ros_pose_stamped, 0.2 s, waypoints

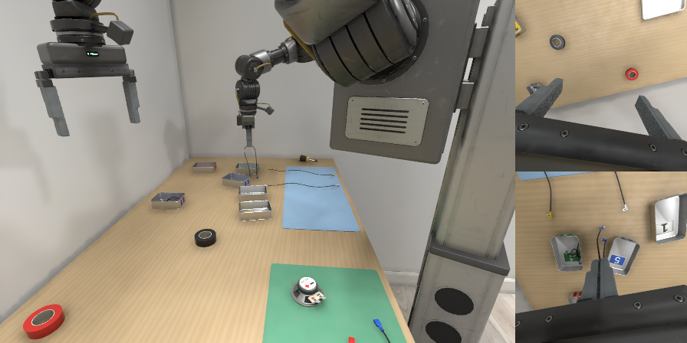R 587 -170 155, 1 0 -100, -59 81 0, 1. L 448 427 354, 0 0 -100, 0 100 0, 110. Base. Camera -38 641 433, 55 -75 -36, -81 -58 -3
right_pose: {position: {x: 0.5869, y: -0.1700, z: 0.1545}, orientation: {x: -0.308, y: 0.951, z: -0.001, w: 0.004}}
right_gripper: {position: 0.0014}
left_pose: {position: {x: 0.4477, y: 0.4266, z: 0.3544}, orientation: {x: 0.000, y: -1.000, z: 0.000, w: 0.000}}
left_gripper: {position: 0.1100}
base: {forward: 0.0000, left: 0.0000, turn_left: 0.000}

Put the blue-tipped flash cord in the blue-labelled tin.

right_pose: {position: {x: 0.5927, y: -0.1488, z: 0.1745}, orientation: {x: -0.221, y: 0.975, z: -0.001, w: 0.001}}
right_gripper: {position: 0.0026}
left_pose: {position: {x: 0.4479, y: 0.4265, z: 0.3540}, orientation: {x: 0.000, y: -1.000, z: 0.000, w: 0.000}}
